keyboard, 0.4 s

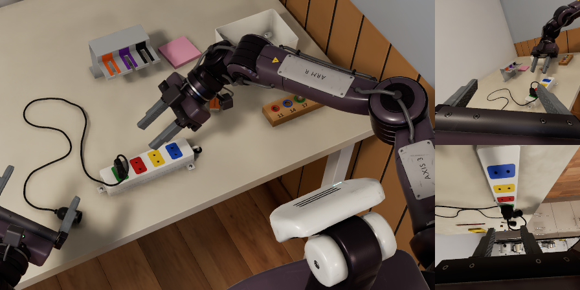R -116 1082 843, -71 60 -37, 46 0 -89, 47. L -282 981 642, 22 7 97, 88 42 -23, 110. Camera 1203, 1 80 60, 100 -2 0

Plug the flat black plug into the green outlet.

R> d6 r23 w4
